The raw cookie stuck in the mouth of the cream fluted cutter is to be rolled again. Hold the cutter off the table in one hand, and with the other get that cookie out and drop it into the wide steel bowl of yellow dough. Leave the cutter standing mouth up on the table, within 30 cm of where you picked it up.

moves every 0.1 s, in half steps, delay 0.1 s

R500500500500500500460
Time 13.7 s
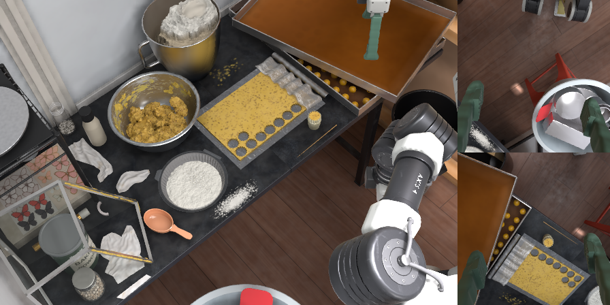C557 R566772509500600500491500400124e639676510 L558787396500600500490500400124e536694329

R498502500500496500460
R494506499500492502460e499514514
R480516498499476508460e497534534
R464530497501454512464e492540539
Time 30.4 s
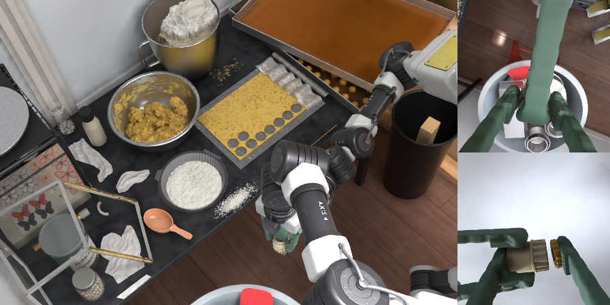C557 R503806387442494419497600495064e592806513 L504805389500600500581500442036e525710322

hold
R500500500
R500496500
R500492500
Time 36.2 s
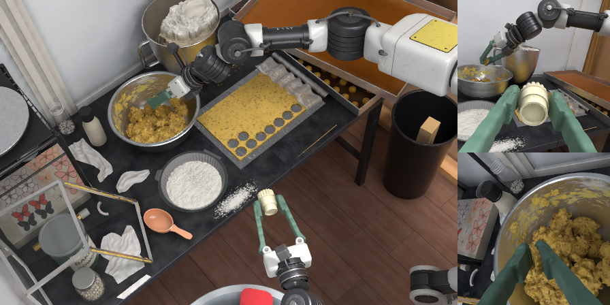C557 R419819501427568508538531587005e551761503 L498798411475500597597500525036e535789262

R502546498538466498500
R500524498522480498500 L500500500
R500510500508490499500
hold
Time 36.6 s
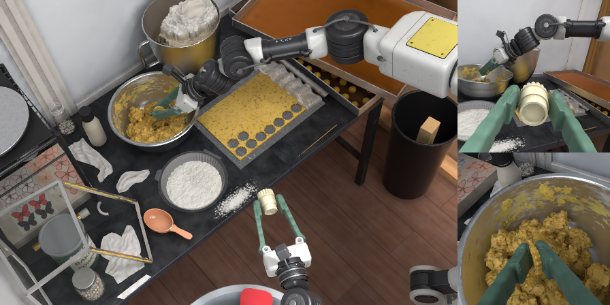C557 R419830501426567509513501599005e550763503 L498798411475500597597500525036e535789262

hold
hold
R500500500500502500540
R500500500500500500540
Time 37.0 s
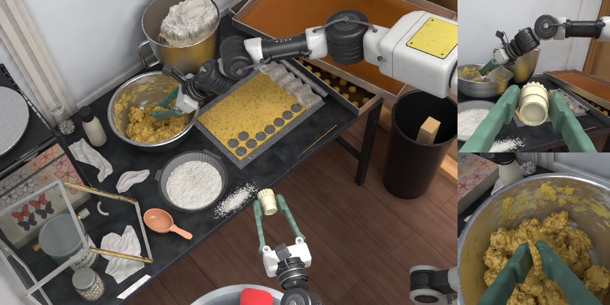C557 R419830501426567508511500599005e550763503 L498798411475500597597500525036e535789262

R500500498500500500540
R500500500500500500540
R500500500500500500540
R500500500500500500528
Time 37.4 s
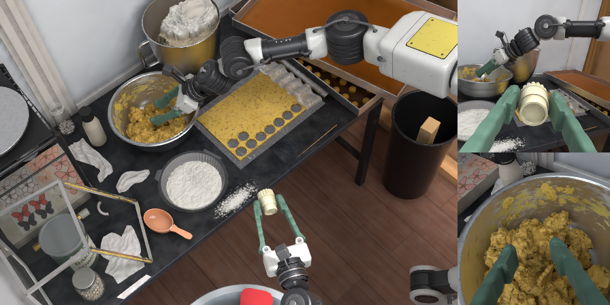C557 R419830501426567508511500599049e550763502 L498798411475500597597500525036e535789262

hold
hold
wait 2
R500494500
R500484500
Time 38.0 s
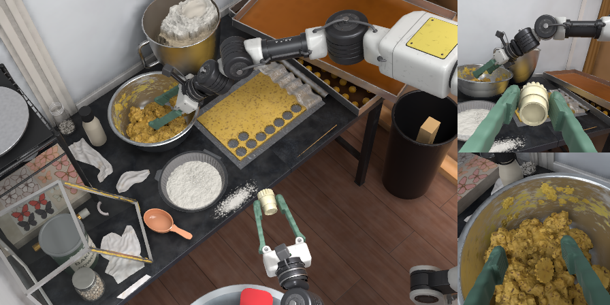C557 R419830501426567509511500599070e550763502 L498798411475500597597500525036e535789262

R500460500
R502438500
R504422496
R515418489e512454521
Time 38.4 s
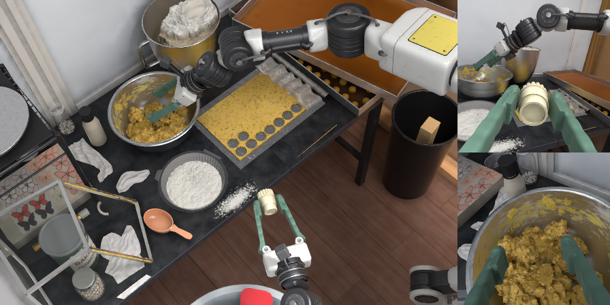C557 R419820501426567509512500599070e551759504 L498798411475500597597500525036e535789262

R537430473
R558450455496500500500
R574474443488500503500e553518553
R582486435477498508500
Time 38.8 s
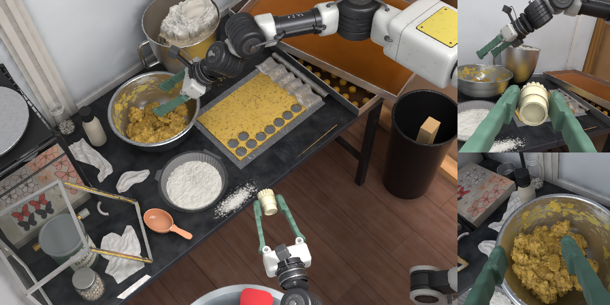C557 R429806494426566507512502599070e556752512 L498798411475500597597500525036e535789262

R589496432461496510500
R589494426447494513500
R592494424436492514500
R594492424433490512500
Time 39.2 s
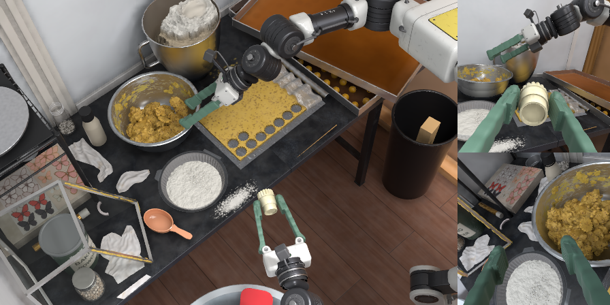C557 R451804476419556482507540592070e579762528 L498798411475500597597500525036e535789262

R594492424431488508500
R594492422429484503500
R594492422432482500500e578510525
R594490424432480498500
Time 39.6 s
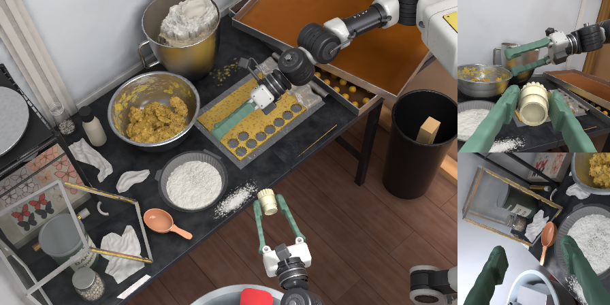C557 R469802461421539453499576565070e595766535 L498798411475500597597500525036e535789262

R595490427432476494500
R595490427436474492500
R595490427443474491500
R595492429451476489500
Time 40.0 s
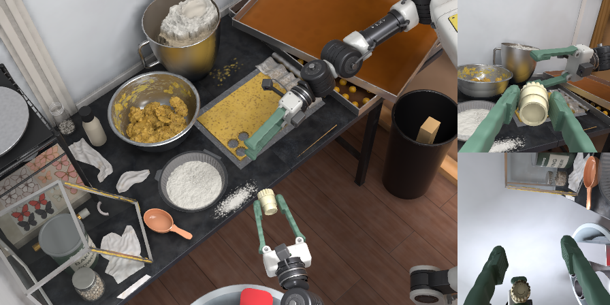C557 R490800445432514428497597523070e607769537 L498798411475500597597500525036e535789262

R587494434465482493500
R574496441480488496500
R543496448
R509498453e479514492
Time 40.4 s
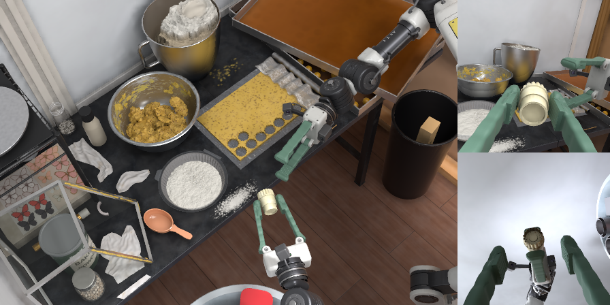C557 R508799431441501419501600501070e612772537 L498798411475500597597500525036e535789262

R481500450
R465502444498498500500
R461502444
R463500448500500500500
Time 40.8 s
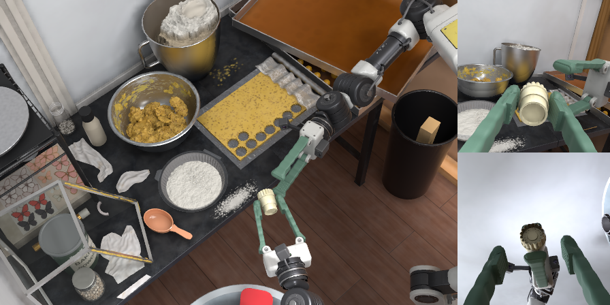C557 R503799419442500418500600499070e605778534 L498799411475500597597500525036e535789262

R472498461
R482500474
R491500489
hold
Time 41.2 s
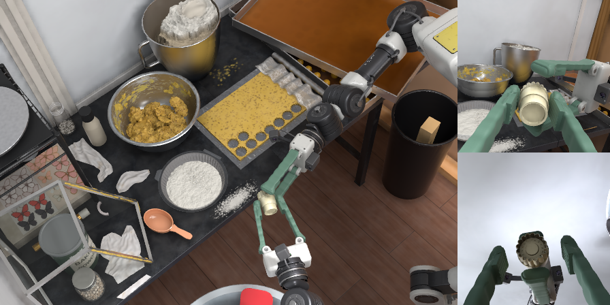C557 R497798412442500419500600499070e597785529 L498798411475500597597500525036e535789262

R500500500
hold
hold
R500500500500500500463
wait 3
